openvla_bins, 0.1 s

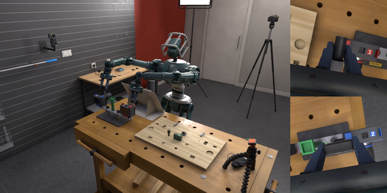R -373 -87 1890, -24 97 8, -80 -24 56, 53. L -98 31 1708, -24 97 7, -80 -24 55, 23. Base. Camera 969, -1 -92 -40

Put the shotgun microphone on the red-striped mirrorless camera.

128 128 128 128 128 128 100 128 128 128 128 128 128 0 129 117 127
